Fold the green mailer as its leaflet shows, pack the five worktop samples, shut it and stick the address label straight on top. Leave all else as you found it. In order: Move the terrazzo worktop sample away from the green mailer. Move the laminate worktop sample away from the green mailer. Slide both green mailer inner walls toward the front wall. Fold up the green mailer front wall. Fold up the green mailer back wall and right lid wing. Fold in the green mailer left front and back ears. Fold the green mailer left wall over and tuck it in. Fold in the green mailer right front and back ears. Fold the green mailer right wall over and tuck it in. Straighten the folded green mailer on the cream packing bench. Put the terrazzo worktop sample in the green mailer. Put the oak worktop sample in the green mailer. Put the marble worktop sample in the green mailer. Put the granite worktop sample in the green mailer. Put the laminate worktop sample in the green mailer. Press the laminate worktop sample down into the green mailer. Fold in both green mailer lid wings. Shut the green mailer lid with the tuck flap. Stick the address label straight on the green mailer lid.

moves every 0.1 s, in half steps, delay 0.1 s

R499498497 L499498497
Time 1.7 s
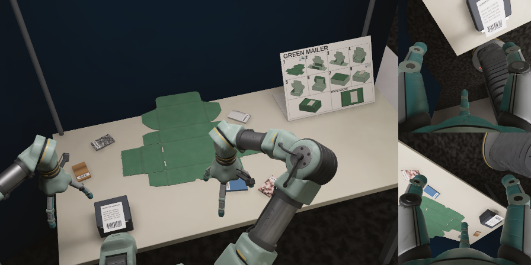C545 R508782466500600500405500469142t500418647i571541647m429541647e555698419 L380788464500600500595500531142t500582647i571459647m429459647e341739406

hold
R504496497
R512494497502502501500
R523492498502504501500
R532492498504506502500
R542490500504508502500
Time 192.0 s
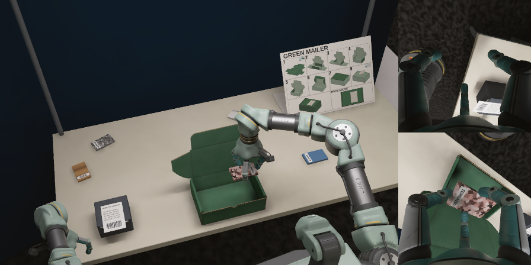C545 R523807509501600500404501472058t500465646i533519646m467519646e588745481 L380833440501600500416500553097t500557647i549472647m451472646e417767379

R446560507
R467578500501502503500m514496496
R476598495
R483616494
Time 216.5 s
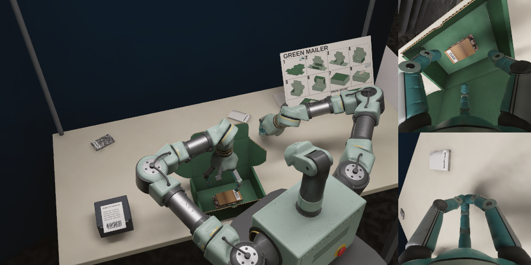C545 R550839589465579550545562435000t500496647i506505647m495505648e638773553 L508821509500600500404500472097t500556647i549472646m451472646e453759464

Rt500535485i506507507m494501506
Ri505503506m493500505
Rt500524486i505499503m496497502
Rt500510492i498497500m497498501
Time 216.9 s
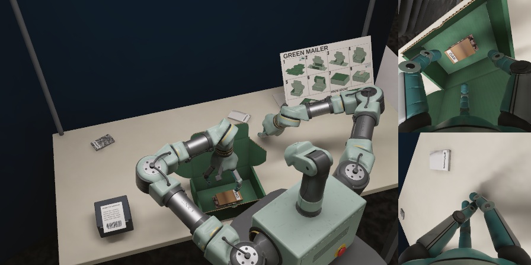C545 R550839589465579550545562435025t500529634i512512655m488509655e638773553 L508821509500600500404500472097t500556647i549472646m451472646e453759464

Rt500502498i497498499m498499500
Rt500495503i491493490m501497494
Rt500481512i496494476m505497477
Rt500477512i504498461m500500460
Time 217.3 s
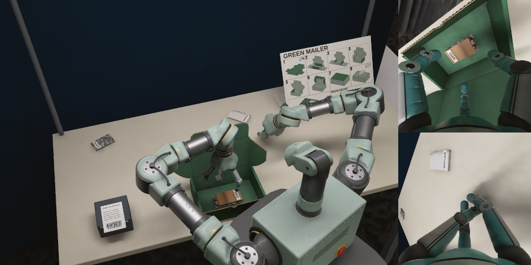C545 R550839589465579550545562435008t500521639i505503640m492503642e638773553 L508821509500600500404500472097t500556647i549472646m451472646e453759464

Rt500477510i512504463m494505460
Ri509507474m492506473
Rt500483509i501504487m499504488
Rt500493502i502502497m497502497
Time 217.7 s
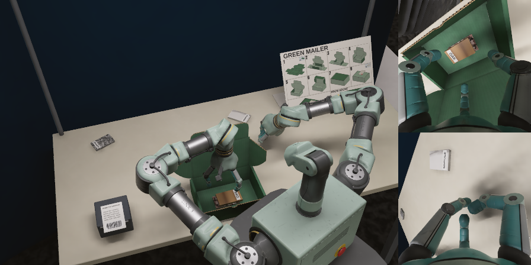C545 R550839589465579550545562435009t500503646i515508610m485508610e638773553 L508821509500600500404500472097t500556647i549472646m451472646e453759464

Ri501501498m499501498
R490498511
R474498532
R452498559
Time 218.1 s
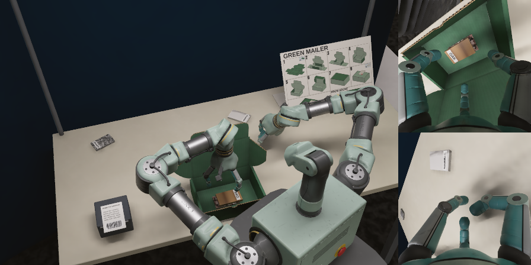C545 R548839591465579550545562435009t500500646i516509608m484509608e636773554 L508821509500600500404500472097t500556647i549472646m451472646e453759464

R434500584e421496527
R422502598e405498528
R417500605e392502526
R417500605e388508522
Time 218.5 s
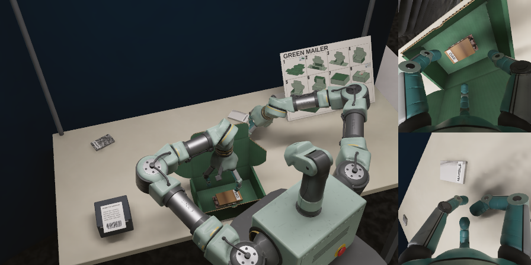C545 R536840607465579550545561435009t500500646i516509608m484509608e622772559 L507821509500600500404500472097t500556647i549472646m451472646e453759464

R417498605e381514517
R420500604e375522512
R421500602
R433508585
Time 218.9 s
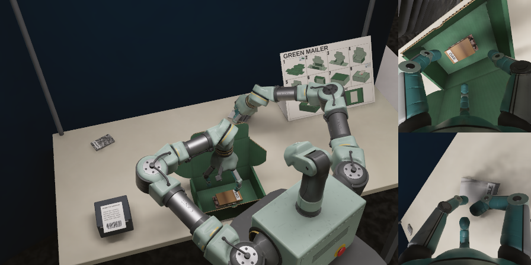C545 R522841626465579550545561435009t500500646i516509608m484509608e602775561 L508821509500600500404500472097t500556647i549472646m451472646e454759464

R452524559
R475536530
R490542511
R504532500
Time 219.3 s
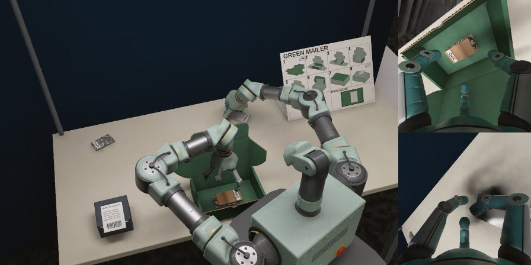C545 R516847634465579550545561435009t500500646i516509608m484509608e590781560 L508821509500600500404500472097t500556647i549472646m451472646e454759464

R516518490
R528504482
R536498480
R539496479
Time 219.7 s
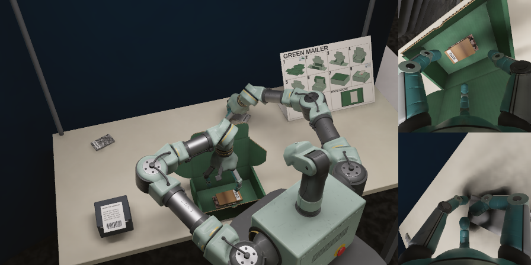C545 R519849632465579550545562435009t500500646i516509608m484509608e594782561 L508821509500600500404500472097t500556647i549472646m451472646e454759464

R539496479
R540496477
R541496475
R538496467
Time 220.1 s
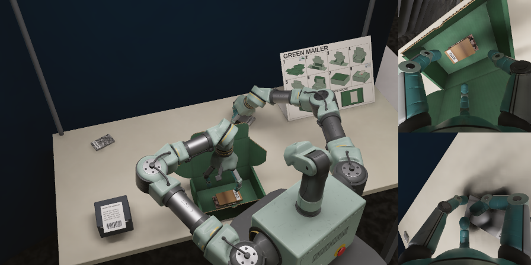C545 R526849629465579551545562436009t500500646i516509608m484509608e603781561 L508821509500600500404500472097t500556647i549472646m451472646e453759464

R532496460
R527496453
R526496450t500501500
R525496448e535490497 Le500502500
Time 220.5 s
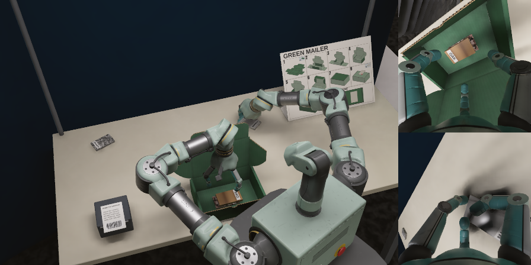C545 R531849622465579551545562436009t500500647i516509608m484509608e611779561 L508821509500600500404500472097t500556647i549472646m451472646e453759464

R523498447e533490496
R523498447
R523496447
R523498447
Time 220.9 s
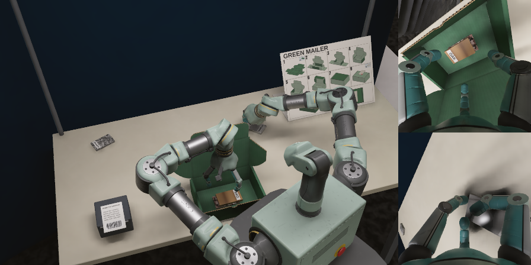C545 R535849614464579551545562436009t500500647i516509608m484509608e618778560 L507821509500600500404500472097t500556647i549472646m451472646e453759464

R524498449
R518490462
R509478482
R500462496
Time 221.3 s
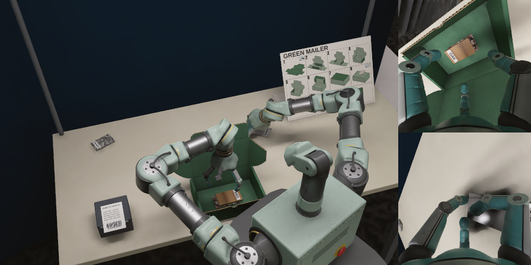C545 R538848607465579551545562436009t500500647i516509608m484509608e623777559 L508821509500600500404500472097t500556647i549472646m451472646e453759464

R497448501
R497440501
R498442499e501470498
R499456497e498478499
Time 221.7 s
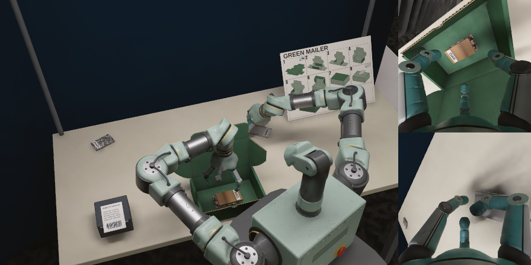C545 R538838608464579550545562436009t500500647i516509608m484509608e624773558 L508821509500600500404500472097t500556647i549472646m451472646e453759464

R499474497e498484499
hold
hold
R499496497
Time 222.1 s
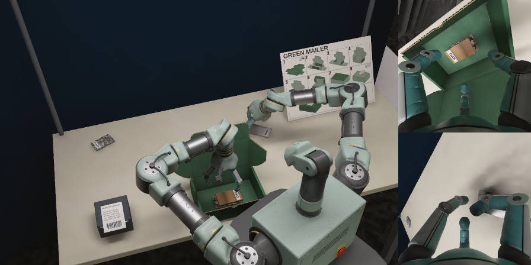C545 R538837608465579550545562435009t500500647i516509608m484509608e624771558 L508821509500600500404500472097t500556647i549472646m451472646e453759464

hold
Rt500499501i500500501m500500501
Rt500488504i503502511m497502511
Rt500464508i517510531m482510531
Rt500442506i540523538m460523538
Rt500436498i549528527m451528527
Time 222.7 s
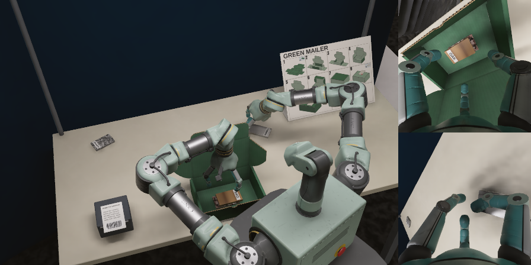C545 R538837608465579550545562435035t500479653i524514629m476514629e624771558 L508821509500600500404500472097t500556647i549472646m451472646e453759464

Ri536521510m464521510
hold
Rt500487495i508505498m492505498
hold
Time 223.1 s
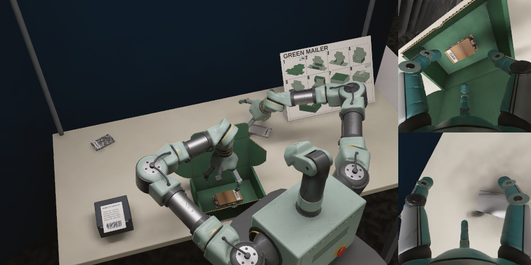C545 R538837608465579550545562435137t500425649i567538648m433538648e624771558 L508821509500600500404500472097t500556647i549472646m451472646e453759464

R502496496499502502500t500500498i498499499m502499499
R503494493490514506500t500512500i490494500m510494500
R507494490479530512500t500514500m510494500
R509492486469546519500t500511500i491494500m510494500
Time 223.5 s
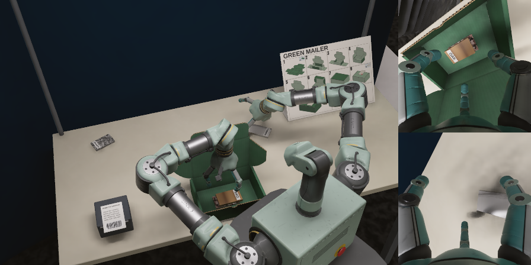C545 R538836607465580549541560432130t500427647i563536647m437536647e624771558 L508821509500600500404500472097t500556647i549472646m451472646e453759464

R512492484464556520500t500506499i491495499m509495499
R513490482461562521500t500504500i491495500m510494500
R513490482461564521500t500504500i496498500m504498500
R513490482462566520500t500506500i496497500m504498500
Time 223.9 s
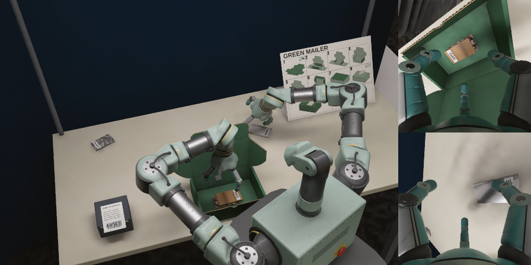C545 R541836605470586542508547412107t500436647i553530647m448530646e624771558 L508821509500600500404500472097t500556647i549472646m451472646e453759464

R513490482463568518500t500503500i499500500m501499500
R511492481466568515500t500504501i489493500m512493500e483494503
R513492482467568513500t500500499i498499500m501499500
R512490484468570511500t500502500m501499500
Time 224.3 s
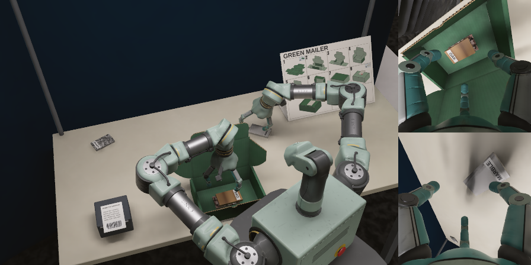C545 R543835602476591534467525409095t500441647i547527647m454526647e623771558 L508821509500600500404500472097t500556647i549472646m451472646e454759464

R512490484468570511500t500502499m496502500
R513490482469572510500
R513492482472572509500
R513492482472572507500m499501500
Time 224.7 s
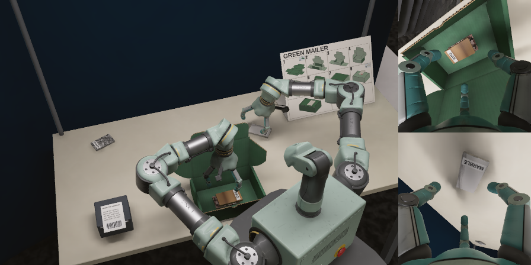C545 R546834599483596524427504432096t500443646i549528647m452528647e621771559 L508821509500600500404500472097t500556647i549472646m451472646e454759464

R513492482473574505500
R513492482474574503500
R513492482476574500500
R512490484477574498500
